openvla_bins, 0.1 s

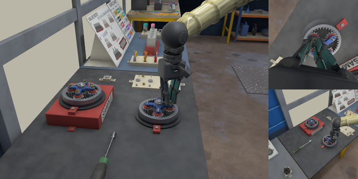R 126 29 870, -1 88 47, -94 16 -31, 15. Base. Camera 509, 0 -88 -47

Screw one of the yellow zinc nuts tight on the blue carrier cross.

128 128 128 128 128 127 0 128 128 128
